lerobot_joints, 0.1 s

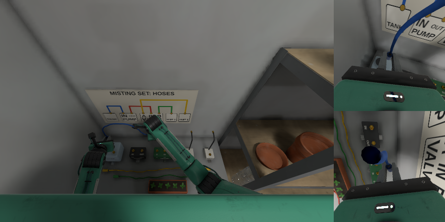R joints 21 -8 -42 86 5 -90 -55, 535 106 1000, 25 16 -96, 95 13 27, 16. L joints -20 10 5 121 -5 -47 15, 492 357 1035, 81 19 -56, 19 -98 -6, 15. Torso joints 917. Base. Head 0 49. Camera 130 3 1705, 65 0 -76, 0 -100 0
{"right_j1.pos": 20.7, "right_j2.pos": -8.0, "right_j3.pos": -42.1, "right_j4.pos": 86.1, "right_j5.pos": 5.2, "right_j6.pos": -89.5, "right_j7.pos": -54.5, "right_grip.pos": 14, "left_j1.pos": -19.8, "left_j2.pos": 9.9, "left_j3.pos": 4.6, "left_j4.pos": 120.8, "left_j5.pos": -4.9, "left_j6.pos": -47.2, "left_j7.pos": 15.1, "left_grip.pos": 14, "t1.pos": 916.7, "forward.pos": 0.0, "left.pos": 0.0, "turn_left.pos": 0.0, "pan.pos": 0.1, "tilt.pos": 49.1}

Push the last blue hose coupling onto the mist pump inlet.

{"right_j1.pos": 21.6, "right_j2.pos": -8.9, "right_j3.pos": -45.7, "right_j4.pos": 83.9, "right_j5.pos": 11.4, "right_j6.pos": -78.1, "right_j7.pos": -40.9, "right_grip.pos": 0, "left_j1.pos": -19.3, "left_j2.pos": 10.4, "left_j3.pos": 4.3, "left_j4.pos": 117.3, "left_j5.pos": -4.3, "left_j6.pos": -44.2, "left_j7.pos": 15.0, "left_grip.pos": 0, "t1.pos": 916.6, "forward.pos": 0.0, "left.pos": 0.0, "turn_left.pos": 0.0, "pan.pos": 0.2, "tilt.pos": 49.1}
